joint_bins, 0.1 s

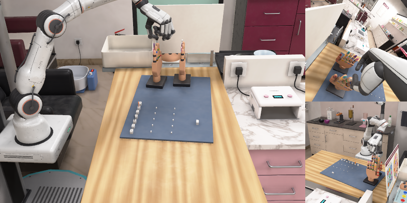R joints -41 22 60 -55 88 28, 625 379 244, 0 0 -100, 98 -18 0, 5, tips 24 47 155, 25 85 157, 9 62 105, -14 57 93, -30 55 85. Torso joints 334. Base. Camera 724 -1218 823, -8 86 -50, 100 8 -2

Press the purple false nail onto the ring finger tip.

128 128 127 128 130 127 27 128 124 128 128 133 127 128 128 128 128 128 128 128 128 128 128 128 128 128
